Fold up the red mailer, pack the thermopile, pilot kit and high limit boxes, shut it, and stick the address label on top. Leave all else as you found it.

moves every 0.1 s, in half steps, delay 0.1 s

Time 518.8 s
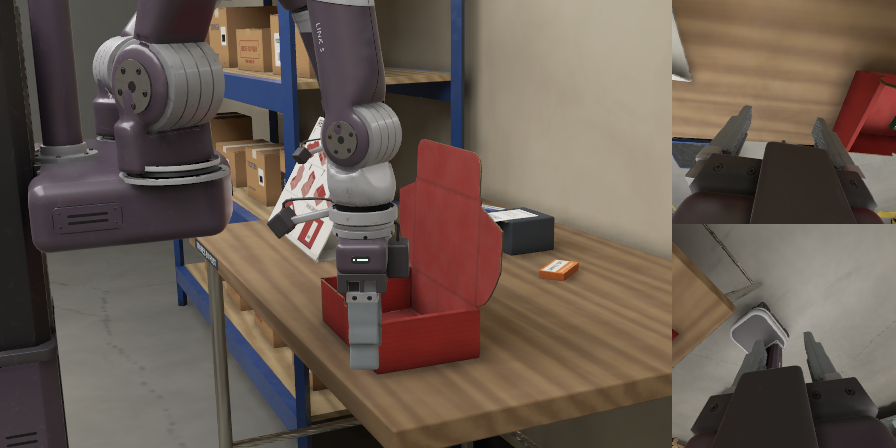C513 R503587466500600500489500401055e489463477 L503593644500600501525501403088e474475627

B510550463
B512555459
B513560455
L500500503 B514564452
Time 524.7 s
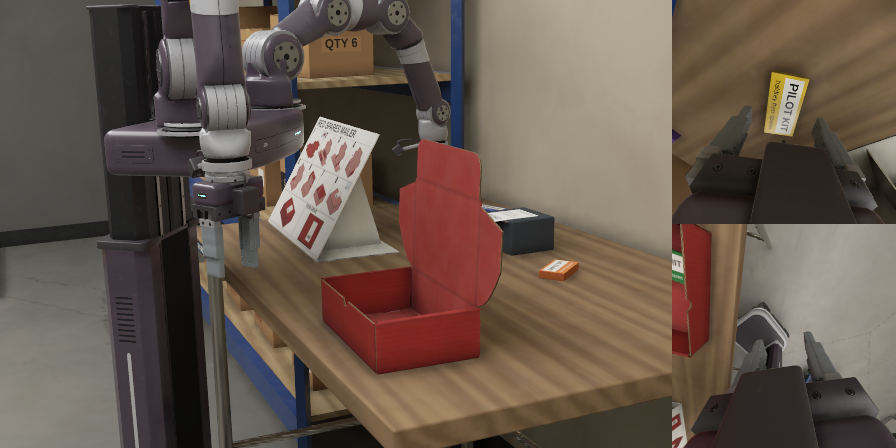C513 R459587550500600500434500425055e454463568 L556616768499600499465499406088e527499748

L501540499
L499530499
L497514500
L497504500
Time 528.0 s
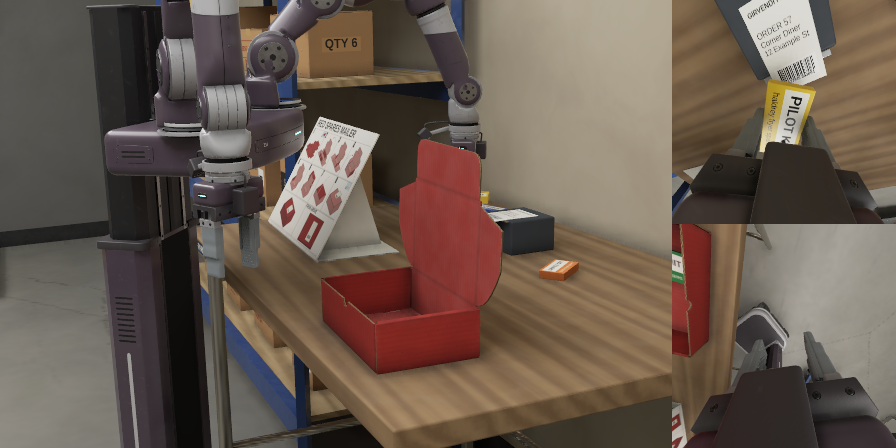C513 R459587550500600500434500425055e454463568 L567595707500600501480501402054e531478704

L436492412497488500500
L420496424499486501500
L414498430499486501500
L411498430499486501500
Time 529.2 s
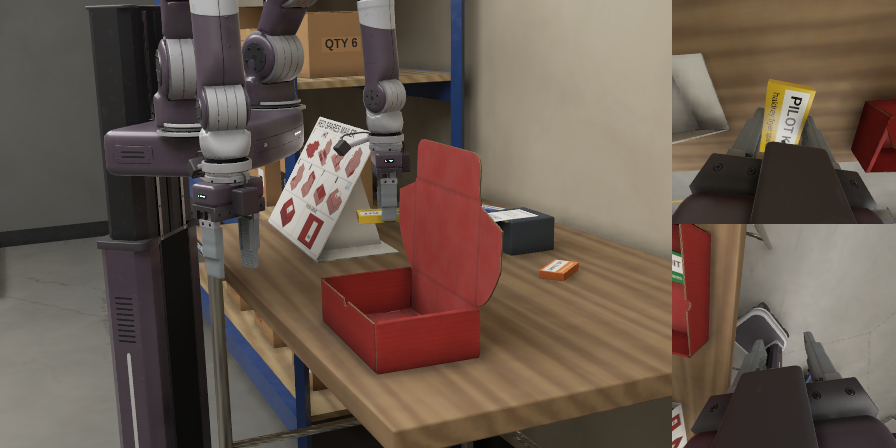C513 R459587549500600500434500425055e454463568 L520593659501600501510501400054e508469669

L412498431499486501500
L418498426499486501500
L441500415499488501500
L467502405499490501500
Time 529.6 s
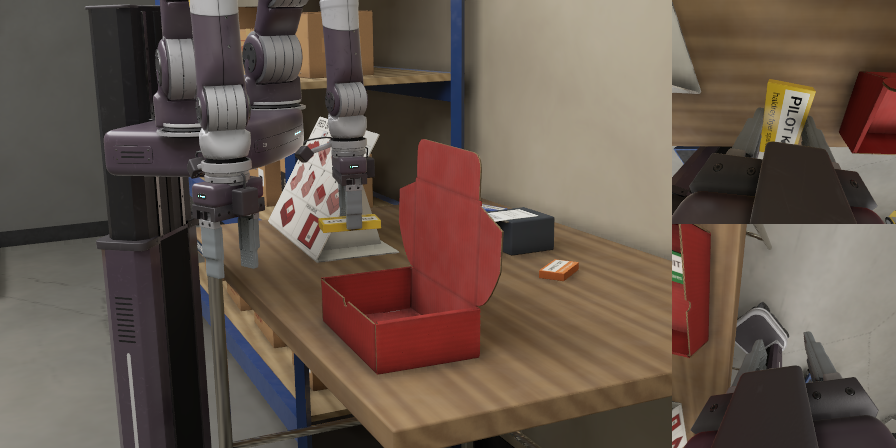C513 R459587549500600500434500425055e454463568 L502593644501600501520500402054e493468657

L497502397499492501500
L519502393499494501500
L530502394499496501500
L533502394497496500500
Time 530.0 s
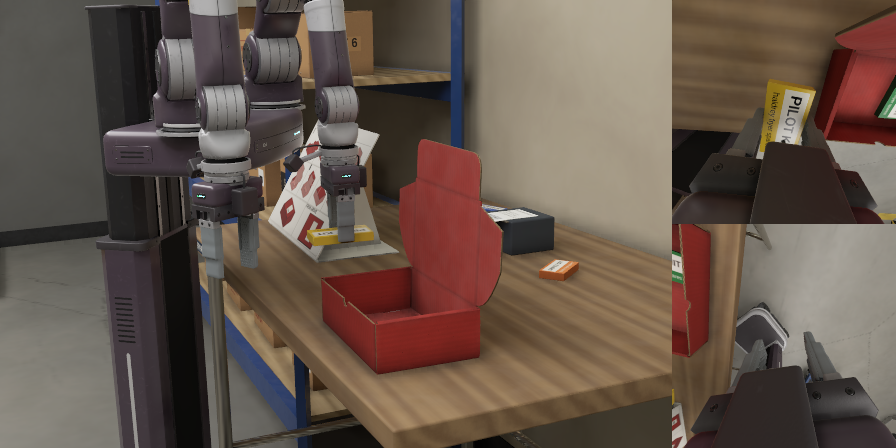C513 R459587549500600500434500425055e454463568 L501594619500600501526501404054e490476646

L533502397497496500500
L531504398497494500500
L531510398
L531524404499496499500
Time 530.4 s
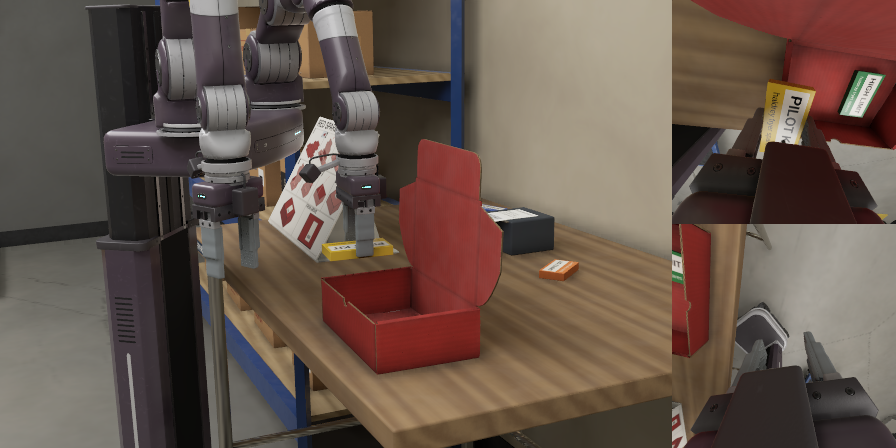C513 R459587549500600500434500425055e454463568 L508595597499600501530501405054e492488638

L528556433
L523584466
L516596491
L511588500496498498500
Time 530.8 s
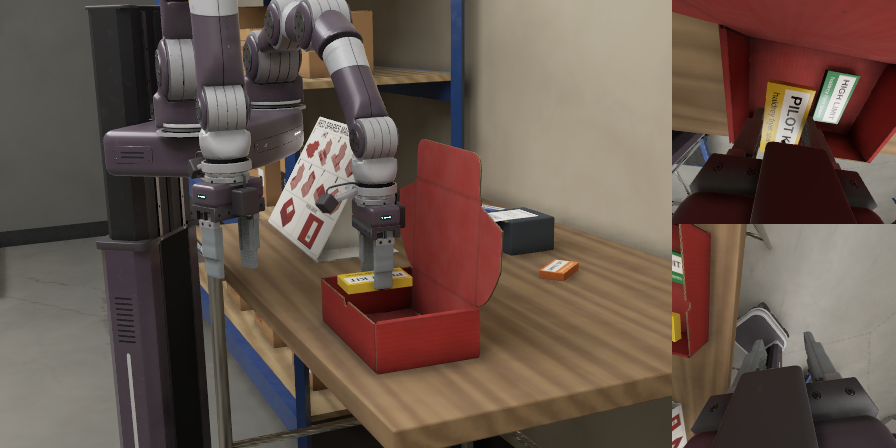C513 R459587549500600500434500425055e454463568 L514608584499600502531502405054e495509632

L504568504
L501546504
L500522503
L498506504
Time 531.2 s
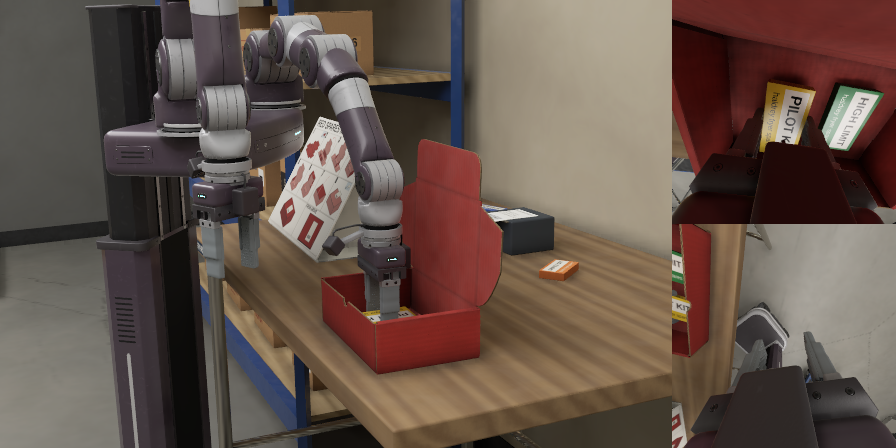C513 R459587549500600500434500425055e454463568 L515621584500600500532500405054e496518632

hold
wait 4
L500498503
hold
hold
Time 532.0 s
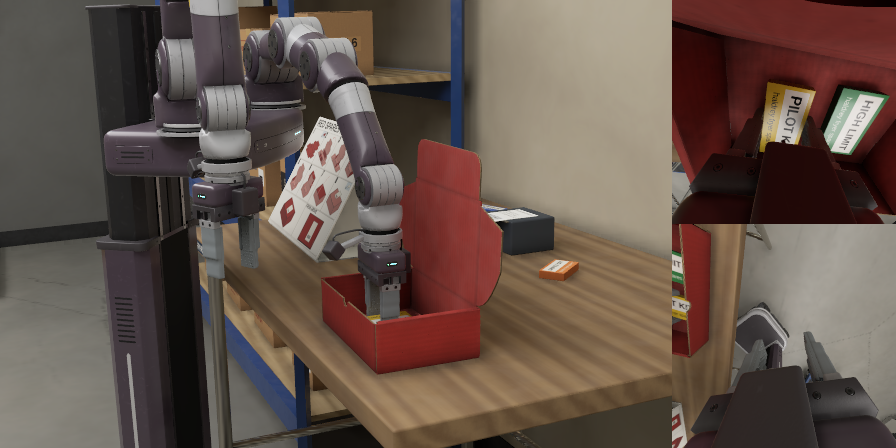C513 R459587549500600500434500425055e454463568 L515622584500600500532500405054e496518632

hold
L498498504
L498500504500500500514
hold
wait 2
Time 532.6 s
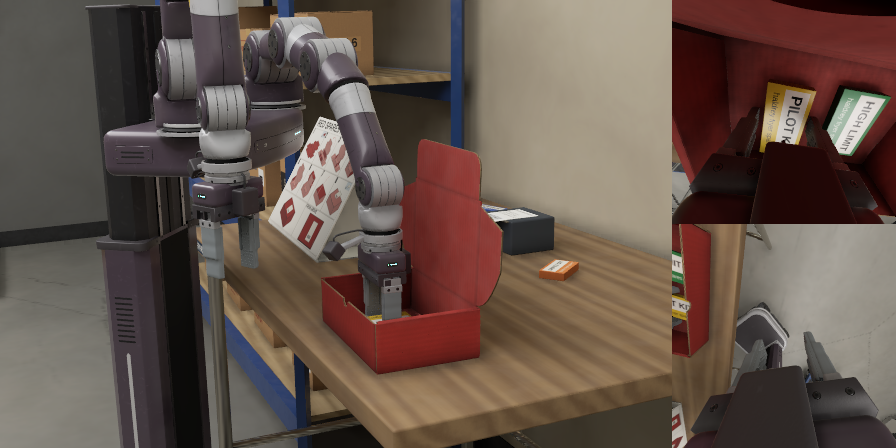C513 R459587549500600500434500425055e454463568 L515622585500600500532500405068e496518632

L499494501
L499474501
L499448501
L500416503
L498396507
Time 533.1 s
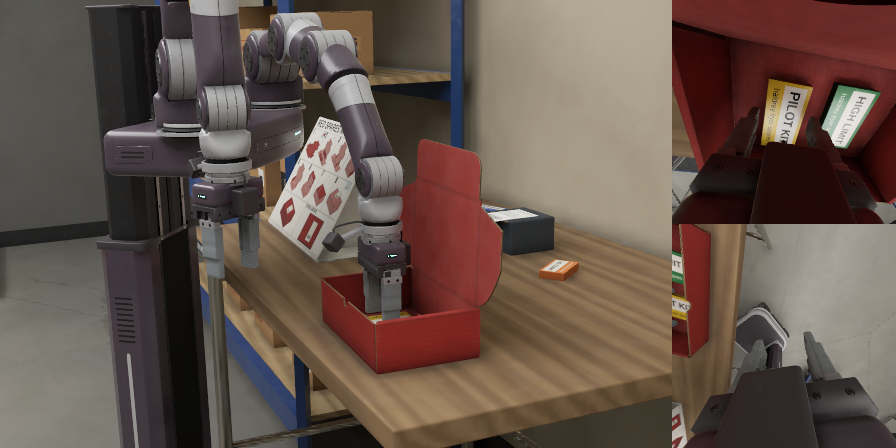C513 R459587549500600500434500425055e454463568 L515617584500600500532500405068e495513632

L489394529
L479410557501500501497
L469444585
L460478604503500500500
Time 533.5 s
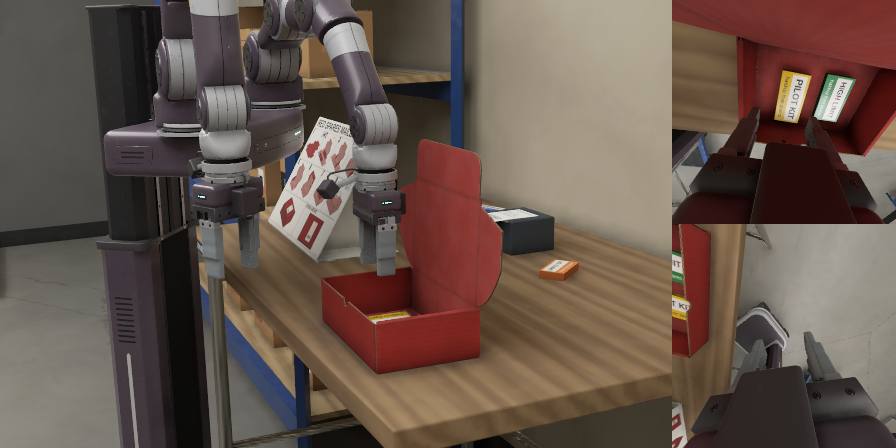C513 R459587549500600501434500425055e454463568 L513596590500600499532499405065e494491637

L457492616
L457494616503500500497
Re497500500 L457496616e490450534
L460496616
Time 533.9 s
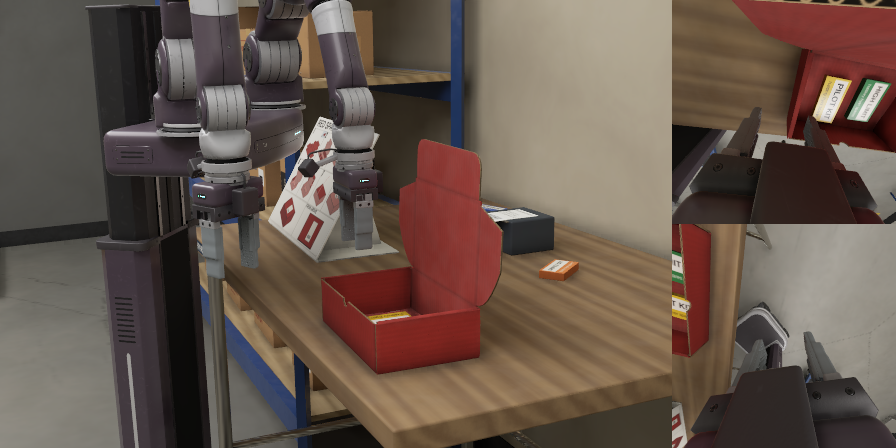C513 R459587549500600501434500425055e454463568 L504593616501600499532499405062e490474648

L469496618501498501500
L486496618501496501497
L524498609501496501500
L560498597503494500500
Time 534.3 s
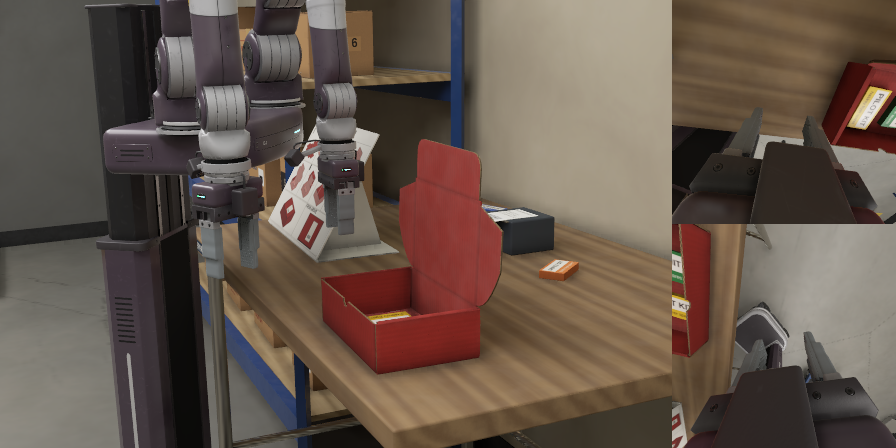C513 R459587549500600501434500425055e454463568 L499593637500600499533499406059e491469654

L581500586503492500500
L590500580501492501500
L591500579501494501500
L593498580501494499497
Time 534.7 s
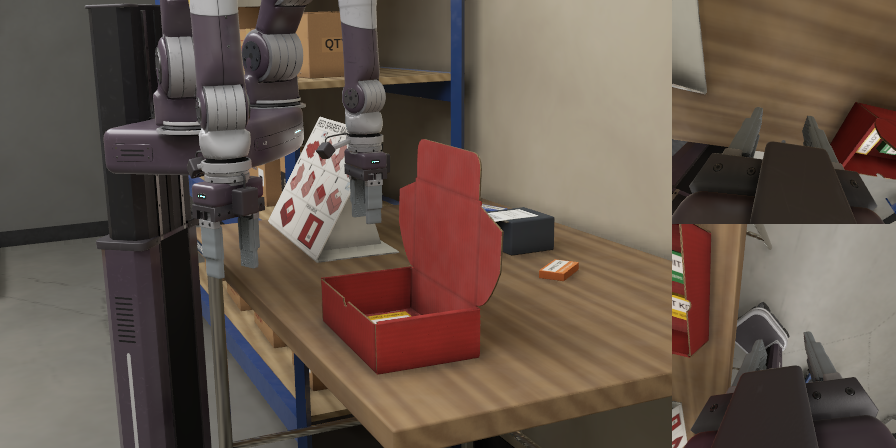C513 R459587549500600500434500425055e454463568 L514593656500600499538500408059e505468666

L590500583501492499500
L584500577501492499500
L554500550
L520498519
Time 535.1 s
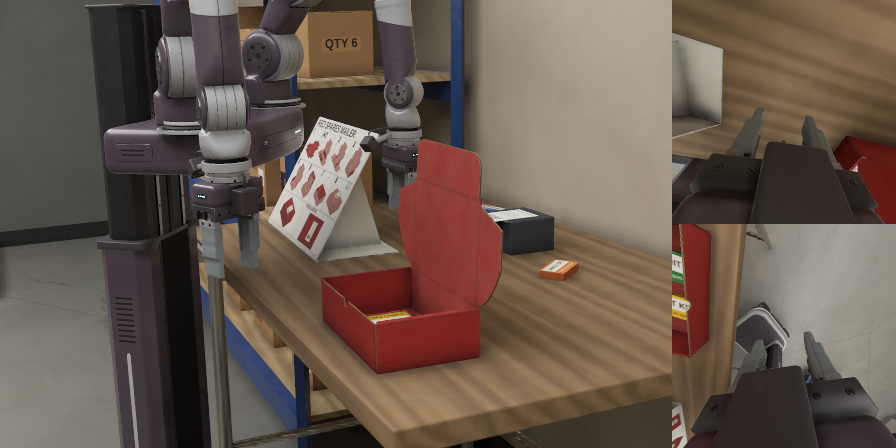C513 R459587549500600500434500425055e454463568 L533593672499600499543500410056e517469680

hold
hold
hold
hold
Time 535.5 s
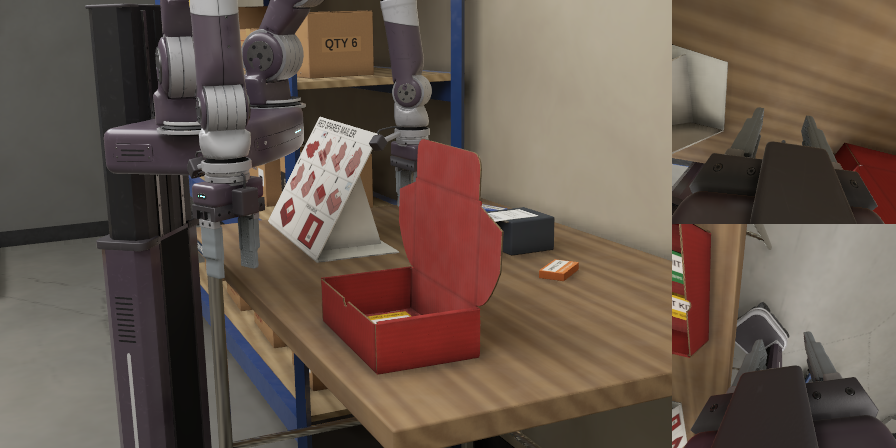C513 R459587549500600500434500425055e454463568 L536593674500600500543500410056e518469682

hold
hold
L537500534500496500500
L574500565500494500500
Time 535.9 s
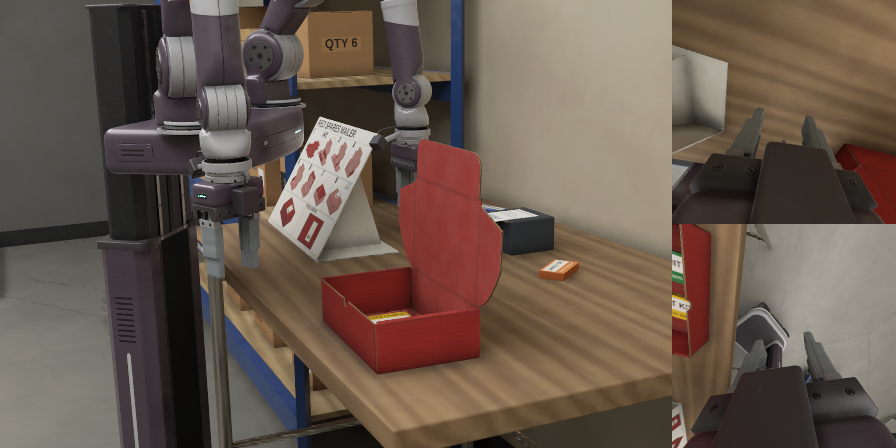C513 R459587549500600500434500425055e454463568 L536593675500600500543500410056e520469684

L590500580500494500500
L594498582499492499500
L591498582501492499500
L587500583503492497497
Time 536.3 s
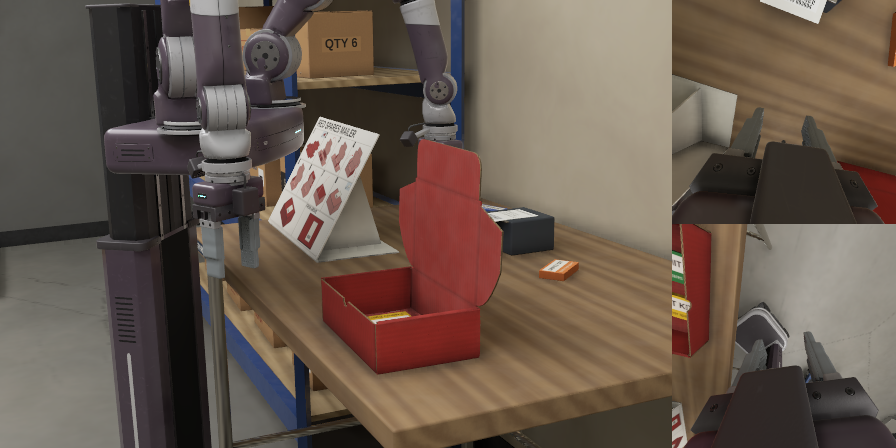C513 R459587550500600500434500425055e454463568 L553593689499600499548500412056e526472694

L577502590503494494500
L565504600505494493500
L546508610507494490500
L533512619509496486500
